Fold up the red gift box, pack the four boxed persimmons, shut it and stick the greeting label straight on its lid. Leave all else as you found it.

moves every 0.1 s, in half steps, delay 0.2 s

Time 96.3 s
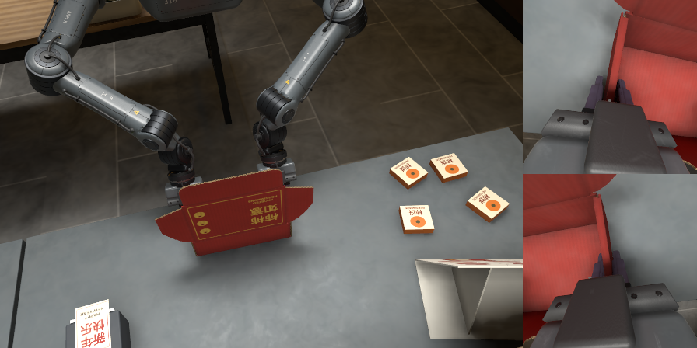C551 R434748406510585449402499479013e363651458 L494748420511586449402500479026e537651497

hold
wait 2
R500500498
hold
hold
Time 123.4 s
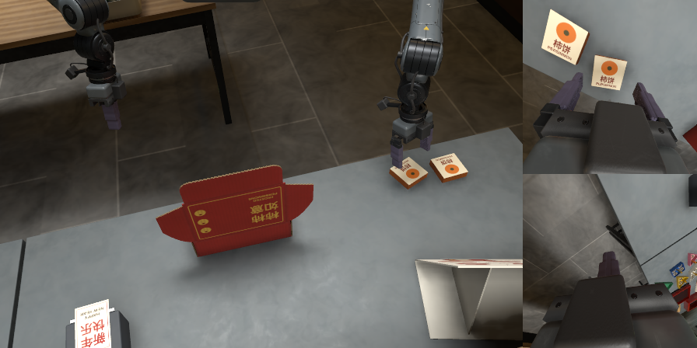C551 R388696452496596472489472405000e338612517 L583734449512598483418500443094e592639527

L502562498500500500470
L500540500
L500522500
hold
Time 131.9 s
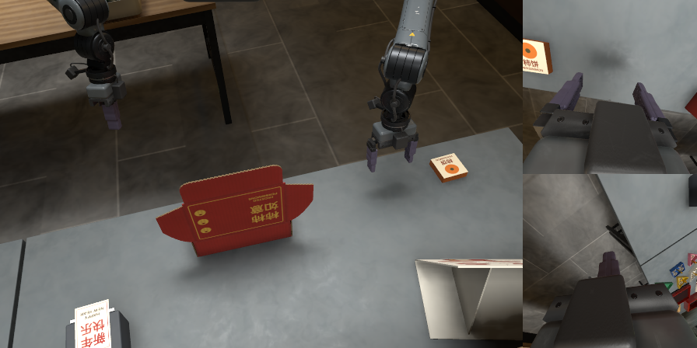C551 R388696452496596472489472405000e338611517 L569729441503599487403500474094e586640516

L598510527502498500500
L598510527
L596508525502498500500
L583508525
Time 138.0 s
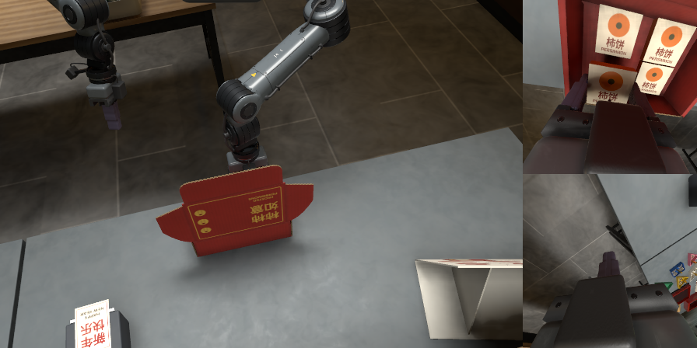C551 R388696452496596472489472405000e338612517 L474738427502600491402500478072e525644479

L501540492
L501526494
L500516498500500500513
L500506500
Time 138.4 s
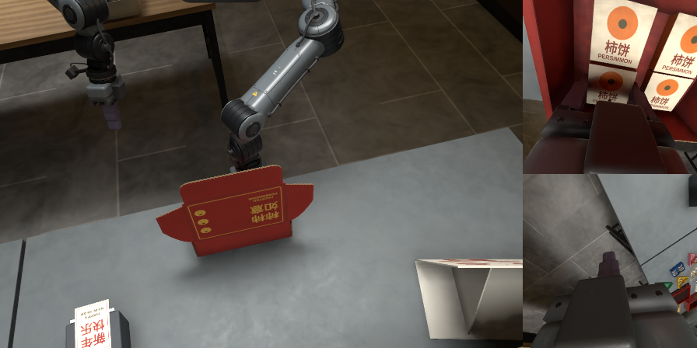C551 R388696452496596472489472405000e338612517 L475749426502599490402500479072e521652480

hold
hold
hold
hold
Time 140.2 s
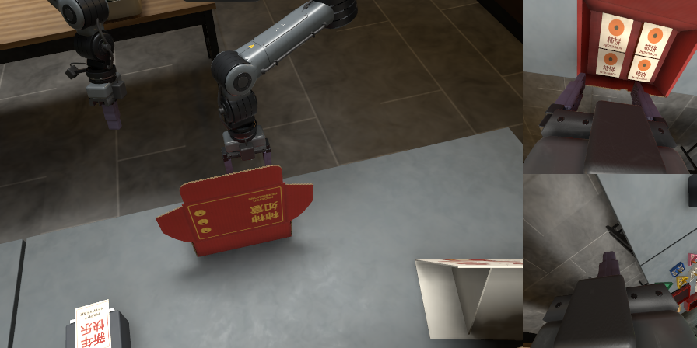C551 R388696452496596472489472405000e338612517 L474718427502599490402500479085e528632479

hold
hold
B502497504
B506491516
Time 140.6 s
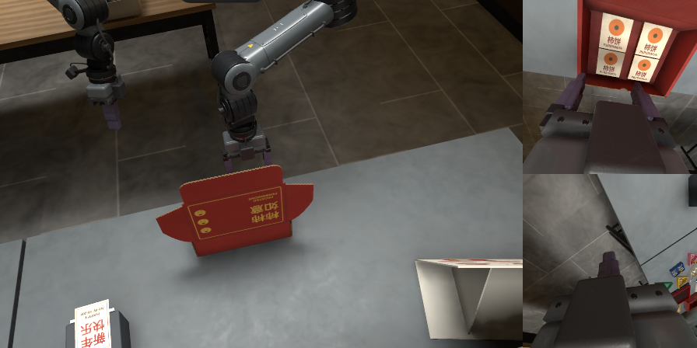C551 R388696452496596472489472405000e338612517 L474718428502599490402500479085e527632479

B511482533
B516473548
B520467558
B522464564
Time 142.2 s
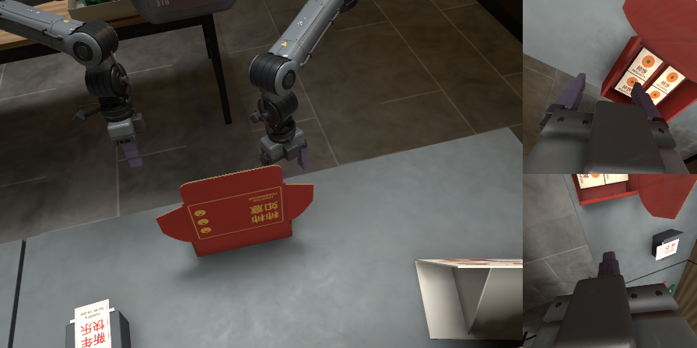C551 R409696419506596473522472407000e339612463 L498718425506599491416500446085e530632492

R571452488e574450491 L535486508496528489500e519462515
R586440484502500500500e588446494 L545480509495534486500e524462518
R584444485504502501500e588448501 L541484510495534485500e522460520
R581444487e588460503 L536484511495534485500e520464519
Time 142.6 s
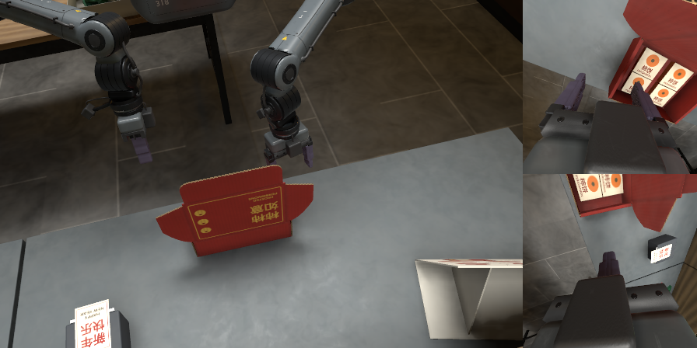C551 R419689417506596474522473406000e347606462 L503716427510599488409504459091e532628494

R581442487502500500500e587470506 L536482511495534486500e525472523
R583444487502500500500e591464516 L537482509495532486500e527478523
R584444485502500499500e596466521 L537482509495532485500e525480523
R582446476502500500500 L535482508495534486500e527482525
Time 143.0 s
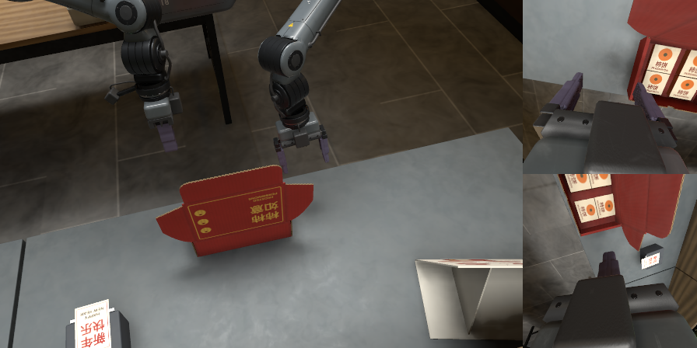C551 R437676414505597476522476406000e366597463 L511712429517597481402514483094e537620498

R577456469504502501500 L533482508495534486500e530488528
R566482448 L533482508495532486500e530492528
R548510427502500500500 L532482505495532486500
R528524426502500500500e602558514 L533482498495534485500
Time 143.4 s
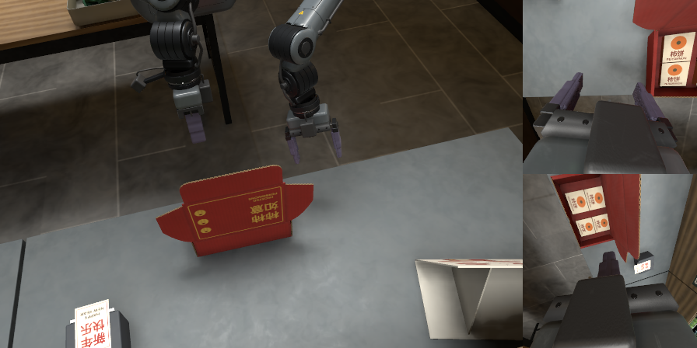C551 R455666408505598479521478405000e389593468 L519708431521594472403524508094e543617504

R517522438e577560512 L532482493495532486500
R507512463e544540506 L518488494498518493500
R501506486
hold
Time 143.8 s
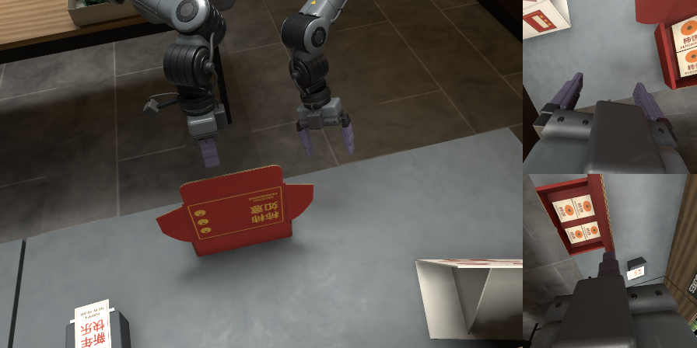C551 R461670394504598480521480404000e412605471 L526704430523590464411534529094e549614510

hold
hold
hold
R502518492 L501498478498514493500
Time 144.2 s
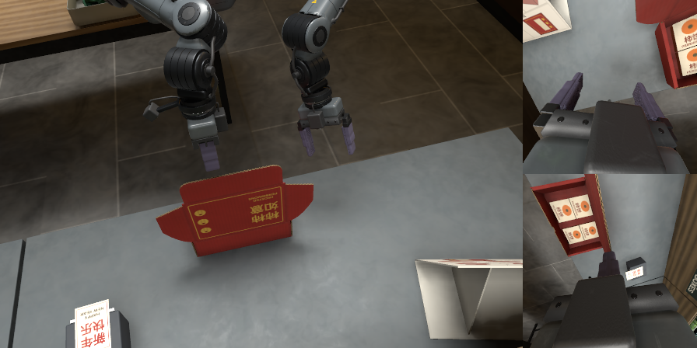C551 R461670393504598480521479405000e414607471 L526704430523590464411534530094e549614511

R505536487 L502494455495528486500
R505536489 L502494447495534486500
R501524494500500498500 L502492449495534486500
R497520505 L499492451495534485500
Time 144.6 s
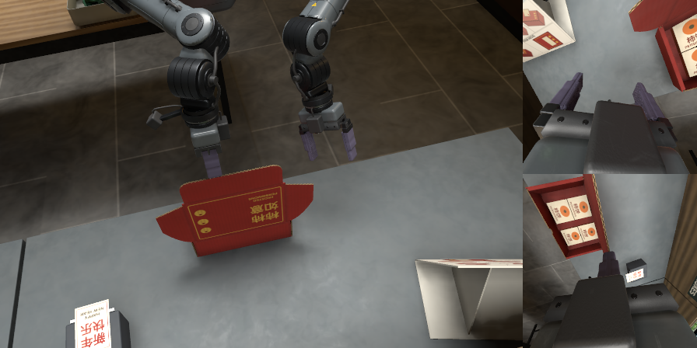C551 R462675392504598480521479404000e415610471 L526703424523588459418541541094e548614509

R495522521 L499496452495534486500
R490528541 L499498454495532486500e488498491
R486534558 L496496456495532486500e492506492
R484546568 L494494455495534486500e499518494
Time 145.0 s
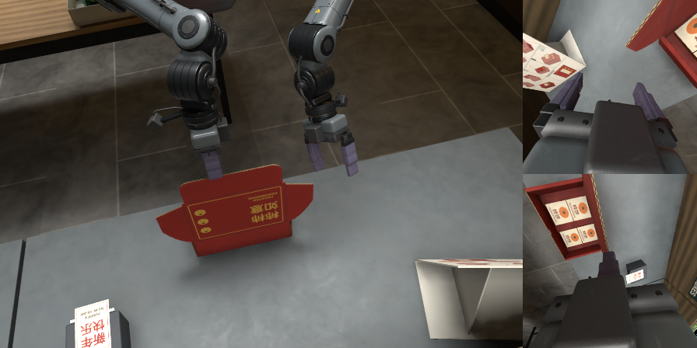C551 R461675393505598479521478405000e412609469 L527702412521584450436550558094e546614507

R484558568502500500500 L496496458495534486500
R483564562494498499500 L494494457493532486500
R486560548486498497500 L492494455493532486500e496518491
R490566533484500496500 L493494453495534486500e496520491
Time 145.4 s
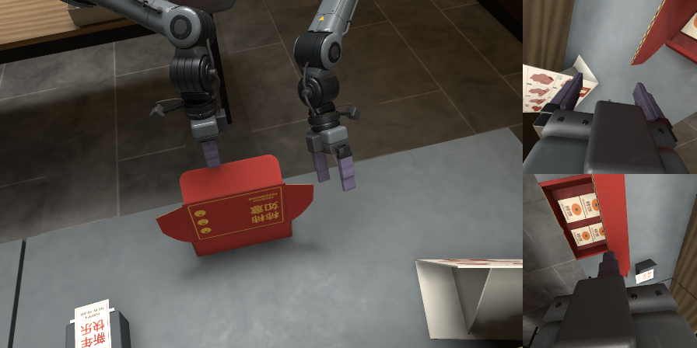C551 R459683406505597478521477405000e397603465 L526701402516580442459558570094e544617505

R496574518484500496500 L495496460495532486500
R500568498484500496500 L498496475496518491500
R504560484486500497500
R506548475486500497500
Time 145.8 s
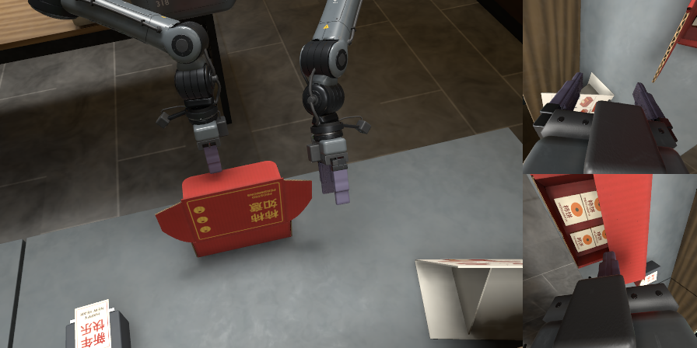C551 R457697412508594466521465408000e387606460 L524700393509577436483564575094e543620503

R506532475486500497500
R499490504488500497500e493486502
R493450531492500498500e479454511
R493436527494500499500
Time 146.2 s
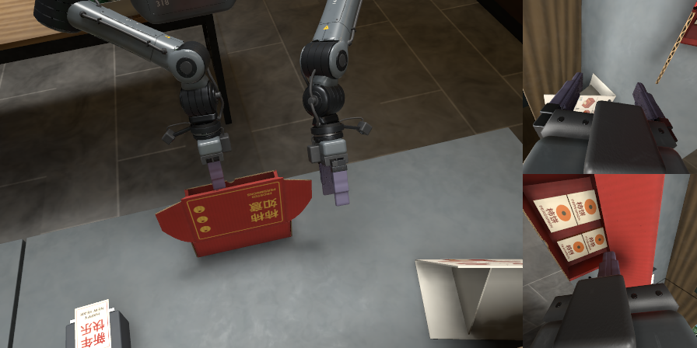C551 R458705408510590457519456412000e387613458 L524699392510576436483564575094e542620502

R497442512494500499500
R500442502
R493444496496500499500
R463454481494498499500
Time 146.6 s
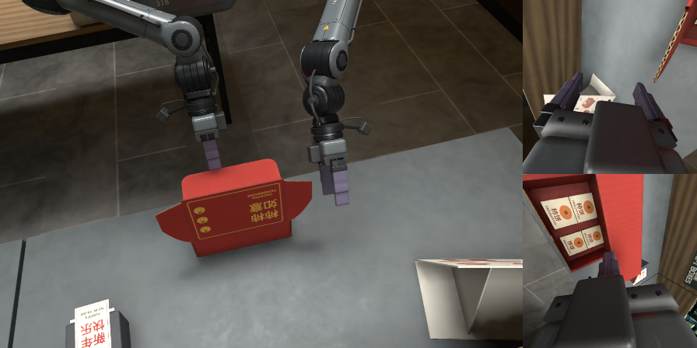C551 R457692412511587452519451415000e384604461 L524699392509576436483564575094e542620502

R432466465494498499500e429480504
R415468459495500497500e418482507
R416472457495500497540e416488509
R419486454495498497540e421500506
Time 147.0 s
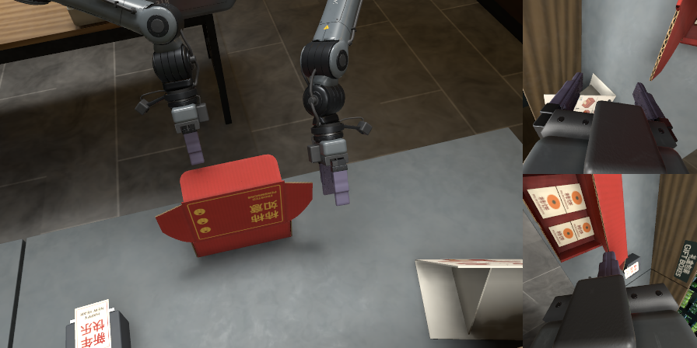C551 R447682407512585449519448417000e374599462 L524699392509576436483565574094e542620502

R419500450495498497540e425510505
R422518448493500496540e434522503
R429534446493500496540e441534498
R438544440492498498540e449554490
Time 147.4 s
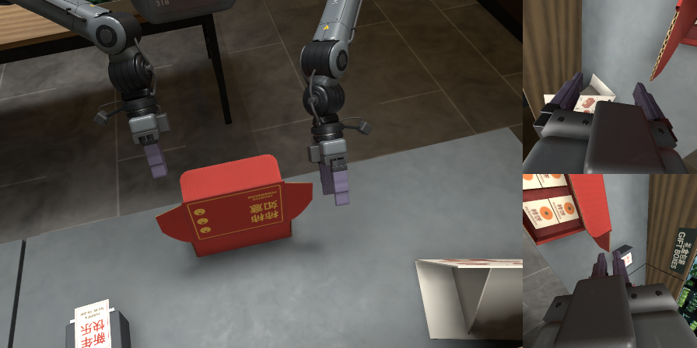C551 R429680396515582446518443419022e356598464 L524699392509576436483565574094e542619502

R454548434494498499540e466560486
R480552427495500497536e500550482
R504550425493500496500e528542478
R516546432493498496500e538538478
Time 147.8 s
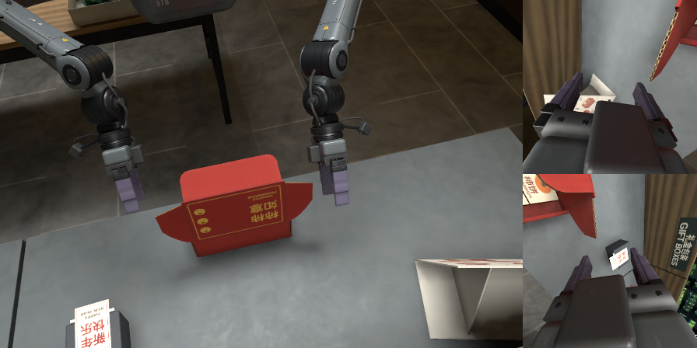C551 R417690382517580442518440422079e346609462 L524699392510576436483564575094e542620502

R517536446495498497500e531538483
R511520472e517526490
Re503512497
R502498499
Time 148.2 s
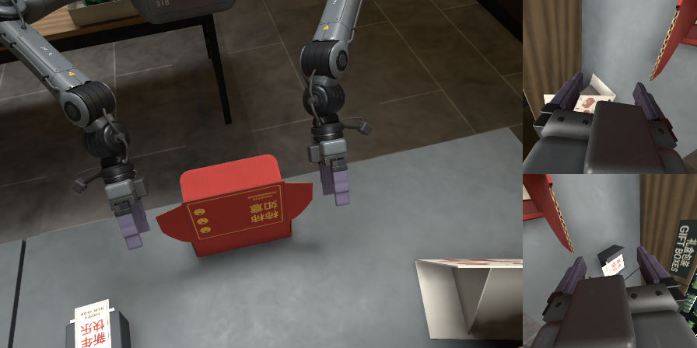C551 R419699369519577439517436425094e352618457 L524699392510576436483564575094e542620502

hold
R504500501 L498500500
R516500504 L482500498
R529500507 L468500495
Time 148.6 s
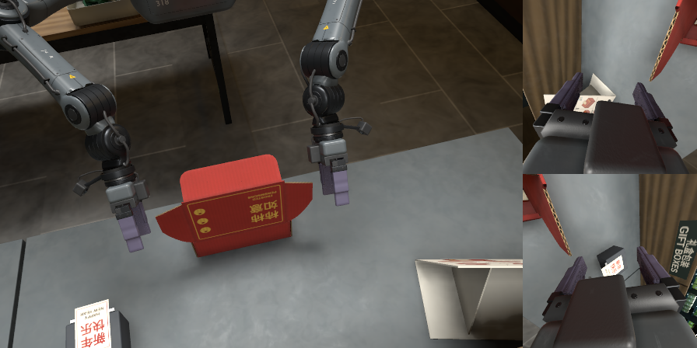C551 R420699369520577439517436425094e353619457 L524699392510576436483564575094e542620502

R531500507 L468500495
R525500508 L476500498
R513500515 L481500510
R511500529 L476500521500502502500
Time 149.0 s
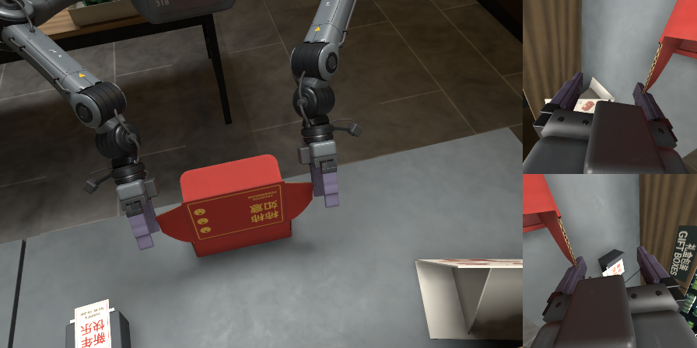C551 R425700370519577439517436425094e356619456 L519699391510576436483564575094e540620500

R511500540 L473500528
R513500542 L472498532
R519498542e495486505 L468498529
R521498540e501488502 L467498527
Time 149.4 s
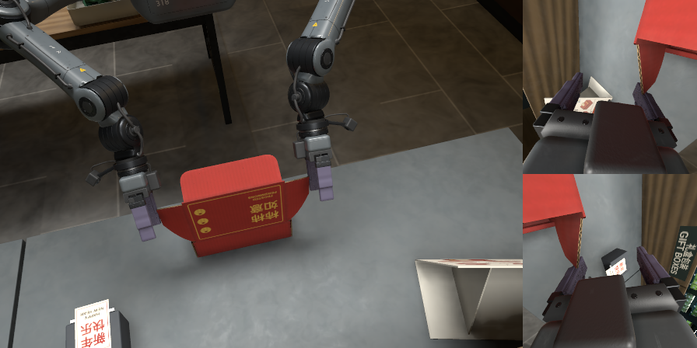C551 R425700376519577439518436425094e354618457 L516699397510577436485564575094e542619502

R524498537 L462498522
R529498532500500500500 L459498517e487490493
R535496527499496504500 L456496510500504498500e480486489
R542496522499492506500 L454496501501508494500
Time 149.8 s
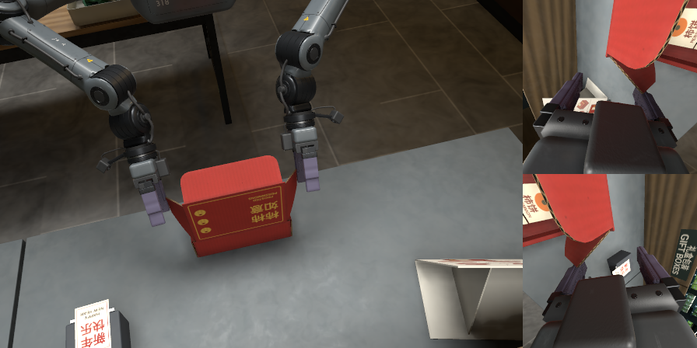C551 R429699384519577439518436425094e354616457 L509699402509576436484564575094e543617503

R546498515498490508500 L452498493504510493500
R547500509502488511470 L453500489506512491470
R533506508506490510500 L469504493510510494500
R517510508509492506500 L484510500511508496500
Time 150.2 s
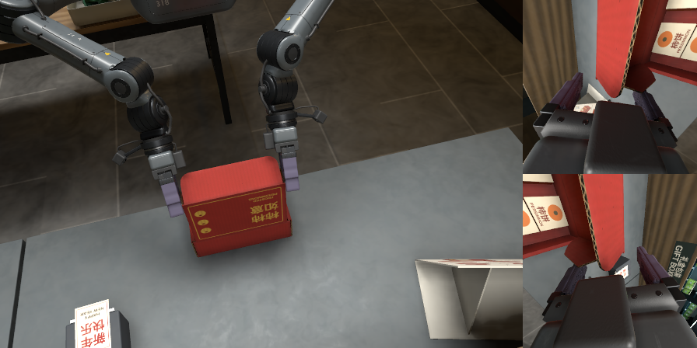C551 R438699388519577439526436428094e360615457 L499699402509577437492564577094e537615500

R505508505507496504500 L493508502508504500500
hold
hold
L500500500
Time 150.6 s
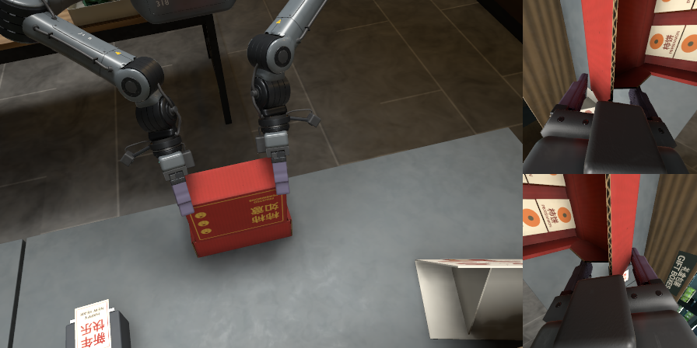C551 R441700389518581444533441426066e366615456 L495700402508581442498558581070e532615497

hold
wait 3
R497510520 L497508520
R493518539e485496503 L494516542498500500500
R489524555492500498500e479496503 L491524555492502498500
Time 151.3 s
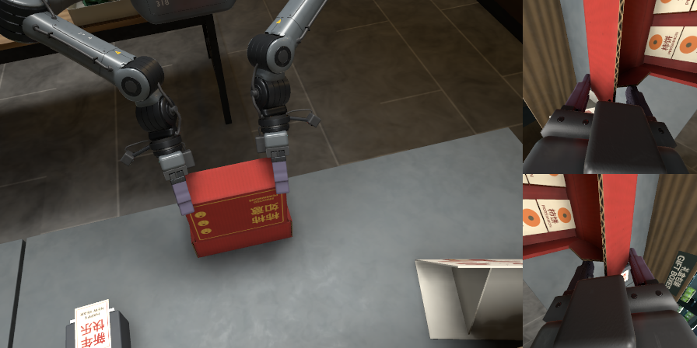C551 R441700390518581444533441426064e366615456 L495700402508581442497559581065e532615497

R488524559484500496500 L488524557486500497500
R490532559484500496500 L488532559484500496500e520506511
R488538557484498498500 L487540556485502494500
R487544554481492504500 L491546553484508488500
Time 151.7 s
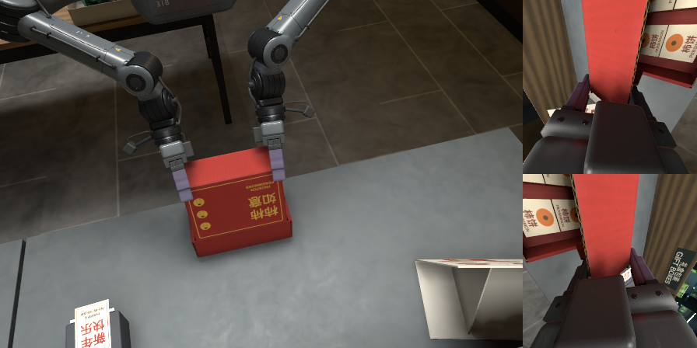C551 R439704401520575437531434431065e361615457 L493704414509576435499565576065e538616500

R484550548479486511500e498534493 L494548550484516480500e512534501
R484552541477480519500e498544493 L498550545486518474500e518550502
R485552538477480519500e496550493 L499550539488518472500e521560505
R487548530479490511500e495552495 L496548532486512480500e515558506
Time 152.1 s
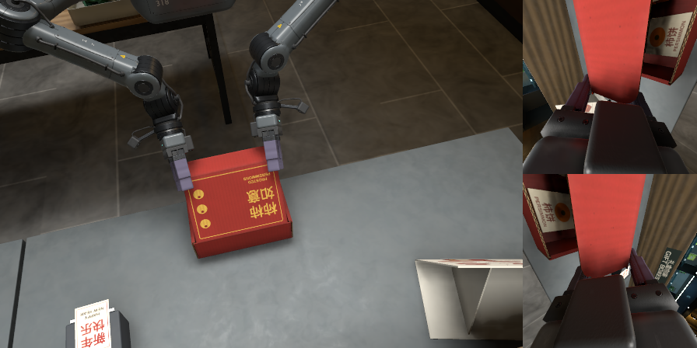C551 R436713412522565427539425446065e359620456 L491712425511565425513574566064e541620501

R490544524483498502500e505542497 L502542527485502492500e515548508
R494528515490500500500e506520499 L525518523498492510500e545542537
Re502506500 L543492518513488522524e564524560
R500502500 L532480514524488520500
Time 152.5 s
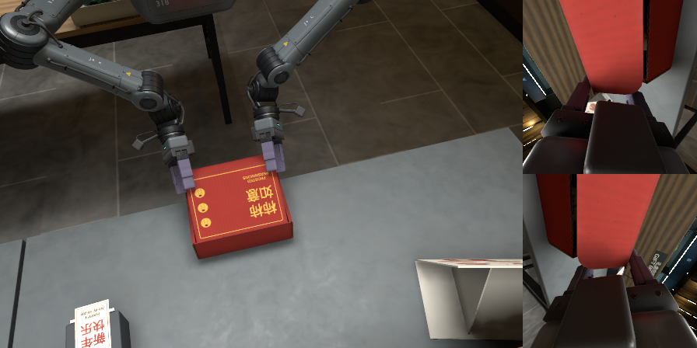C551 R433722418523555420547421460064e358630454 L492722432513556418524578558064e545632503

L507480514527486515500
L496482516530484513500
L496482516532484514500
L499480512532486512500
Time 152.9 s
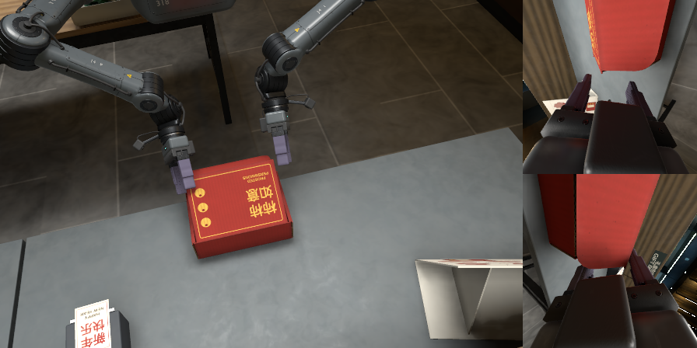C551 R433722418523554419547421461064e359631454 L497718435512571431507569572072e553635510

L499478512532486512500
L502474509532486512500
L504474507532486512500
L505474505532486514500e484466490
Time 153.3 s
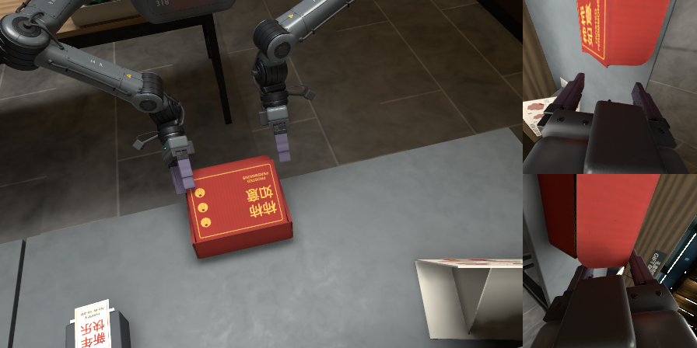C551 R433722418523554419547421461064e359630454 L497713438511587451492550586088e550631507

L505476505530486513500e480458489
L501484502517492506500e485472492
L500496500506498501500e495492497
Le500498500
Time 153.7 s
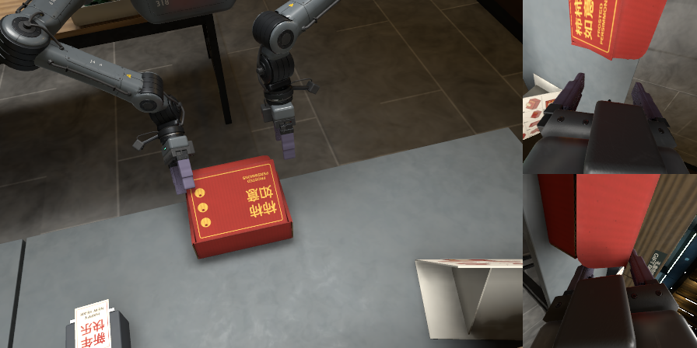C551 R433722418523554419547421461064e359631454 L498708439506596472479529594088e547624505

hold
L500500500
L494500499500500500478
L462500489504500501500e463488473
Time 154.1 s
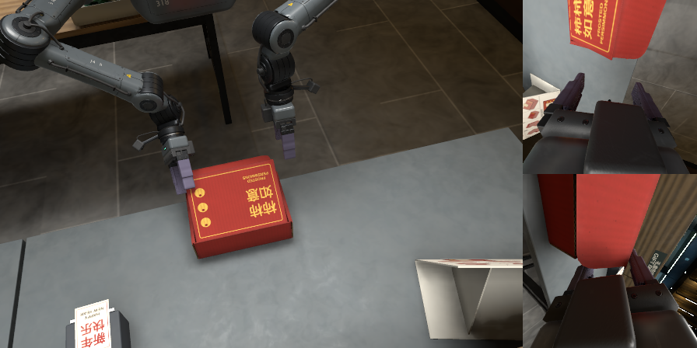C551 R433722418523554419547421461064e359631454 L498708439506596473479527594088e546623505

L427502478506498501500e433478453
L410508472506498501500e416488445
L411516477508500502500
L412522479506500501500
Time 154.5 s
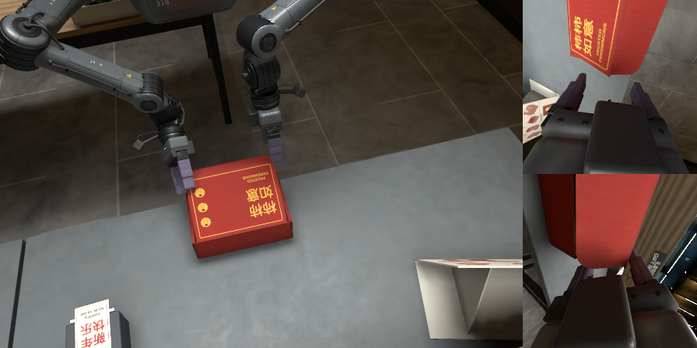C551 R433722418523554419547421461064e359631454 L487708436505597476478525594076e539620499

L418526482504500501500e420500464
L443536488e438500475
R496500501502500499500 L471544491e470516487
R471496499514506493500e442504511 L491536494494500499500e493524494
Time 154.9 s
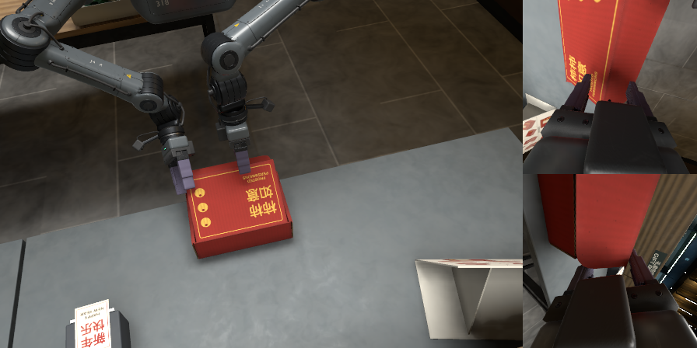C551 R433722418523554419547421461064e359631454 L468713431505598480478520595066e520621489

R447488491526510488500e394516524 L499520494488500497500e507518498
R455476456531510489500e408508525 L499508494490500498500e510508502
R482470422533508491460e457490515 L499502494e504506501
R506470407535508492460e502480500 L504500493e502502500
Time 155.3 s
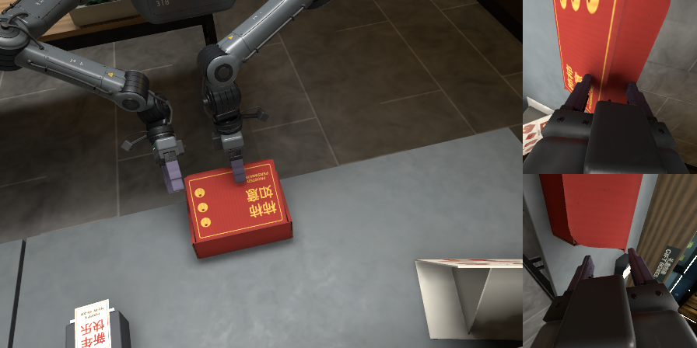C551 R425721417523563426540425448064e347632457 L466720430506597475478525594066e517625487

R519480410536508494460e535482490 L503502495498500500500
R545498424536508494500 L503502497
R570514439537508492460
R580524449537508492460 L501502496498500500500
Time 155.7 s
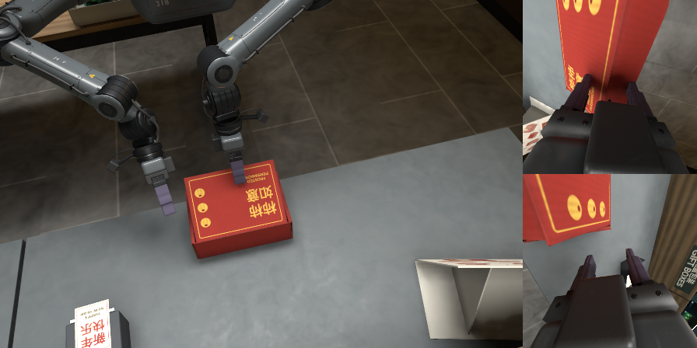C551 R428716397522580444533439427050e345629457 L467720429506596474478527594066e517626487

R579526453534506494472e626520487 L501504496
R565524462528506494500e618508497
R553518469522506495500e606514505 L500502498498500500500
R543516473519506496500e606526513 L500502498
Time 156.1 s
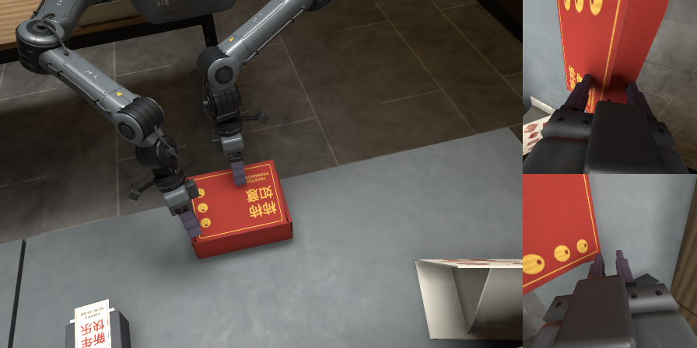C551 R445721386525591466526460412017e369633453 L467720428506596473478527594066e517626487

R553524486515504497500 L501502496
R568538506509502498500
R569550523 L500502498498500500500
R551556527 L501502496
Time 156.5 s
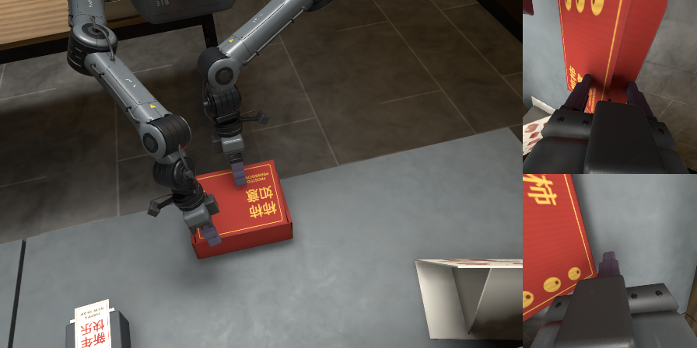C551 R457726382526594478522472407000e394639456 L467721428507596473479528594066e517626487

R526546521500500500500 L502504492
R507524514 L503504486502500500500
R501504506 L505506481506500501500
L503508480508500502497
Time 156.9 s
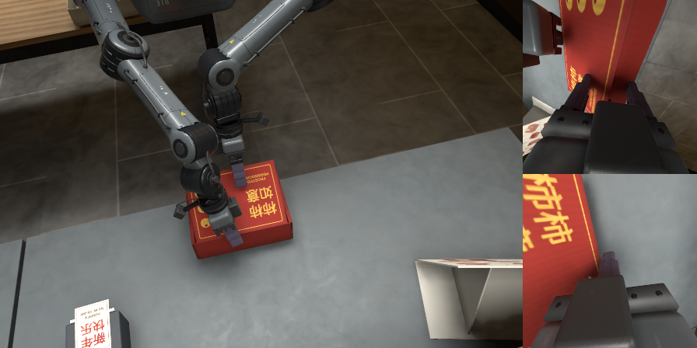C551 R466737388526594479522473406000e407649463 L467721427507596472479528593066e516626487

L502508482506500501500
R500500502 L503508486504500501500
L502510490
L500514498494498499500
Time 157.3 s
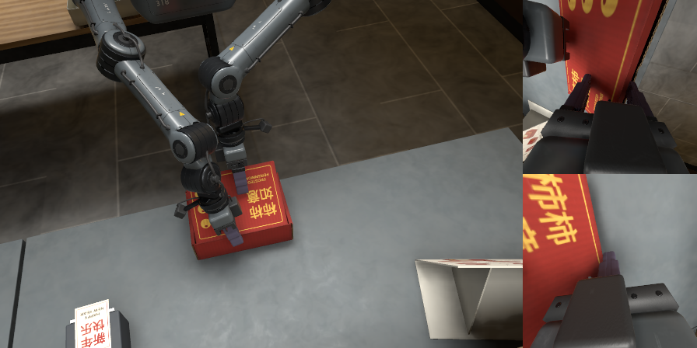C551 R466736388526594479522473406000e406648462 L468723423505597478478523595067e514628486

L499520504486498497500
L500522508481500495500
L499520512476500496500
L498520516476500496500
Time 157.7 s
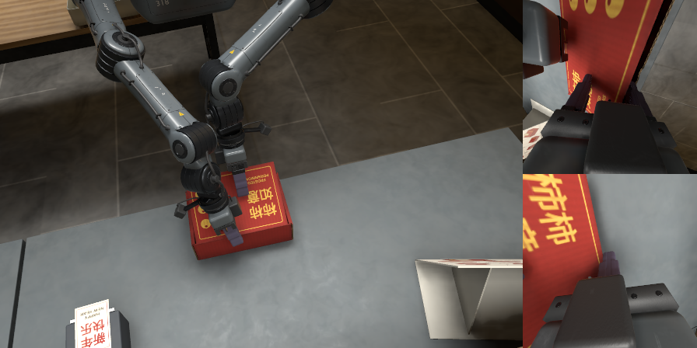C551 R466736388526594479522473406000e405648461 L468725423507596472478529593064e514629486

R501486496 L496512516484500496500
R504456484 L496498516504500501500
R489444477496502499500 L495488511516500504500
R460460480488502499500 L498486508518500504500
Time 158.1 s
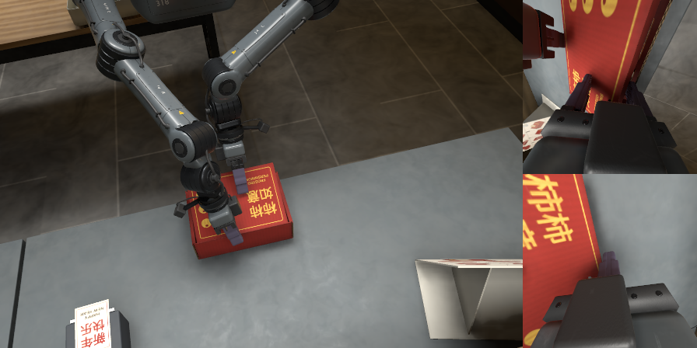C551 R466734387527594479522473406000e406648462 L467728426510591459480542588065e517631487

R434474484484502500500e376472460 L495488511518500504500
R421472485480502499500 L493488519519500505500e492488498
R415470484476500498500 L493488529519500505500
R410472483474502498500 L493504527518500504500
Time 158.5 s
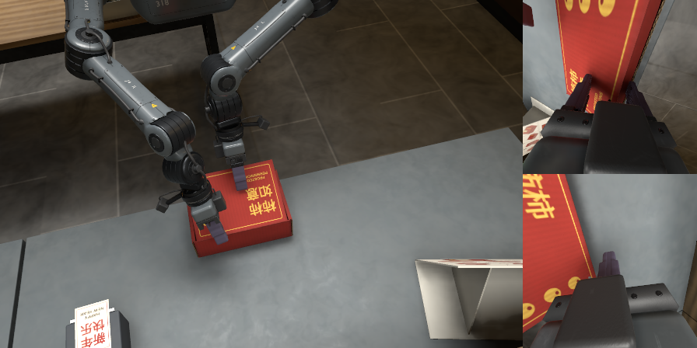C551 R456725383526591469520464409000e391641456 L467725428507596471478529593064e517630487

R407476484474502498500 L495526521514500503500
R406480482474502498500 L495542519
R404490479476502498530 L497544514
R407498478476502498500 L498540508502500500503
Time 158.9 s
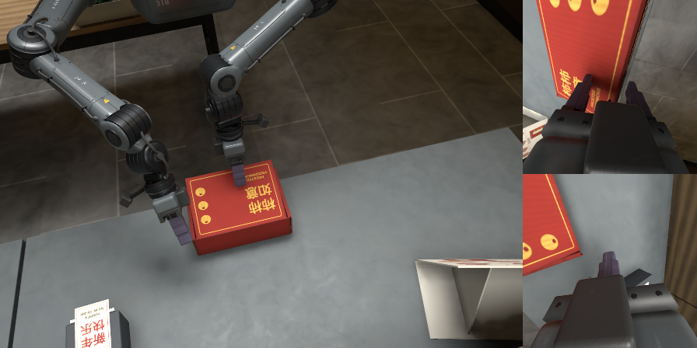C551 R436719379527583451518446418000e363636453 L466727433504598482478518596064e517630487

R406504473474502498500e416508525 L499534504
R406510471474502498500e424510525 L500526502
R407512469474502498500e431518529
R408512470474502498500e440518529 L500478500
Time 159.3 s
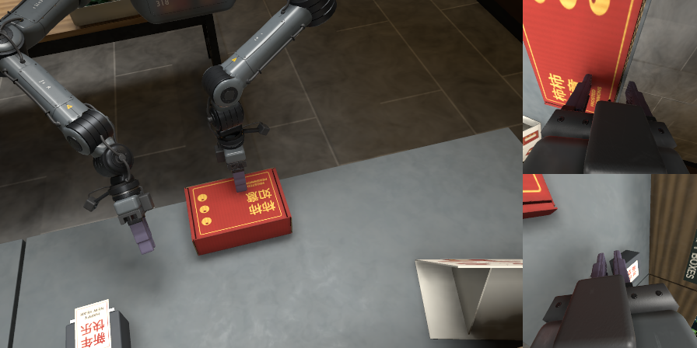C551 R415719373527571435516430430023e342637458 L465735434504598483478518596064e516635486

R407512469474502498500e448518529 L502440499
R411514466474502498500 L519432480498500500500
R414520465474502498500 L541454456494500499500
R439526465476502496500 L557470444494500499500
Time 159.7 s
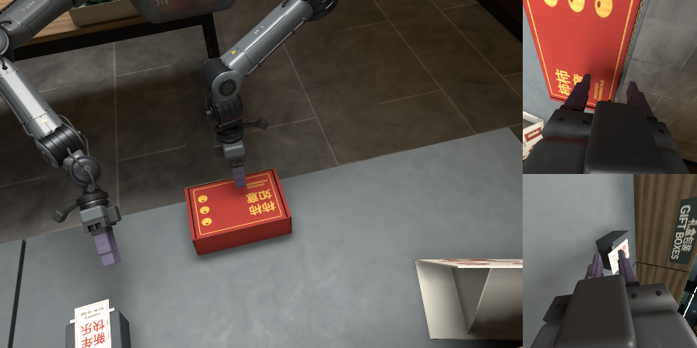C551 R394721366527557422514418445030e329640464 L466727434504598483478518596067e517632487

R468534463480502497500 L560472440494500499500
R494526472488500499500 L560478438492500498500
L560484440492500498500
L551490449492500498500e498494500
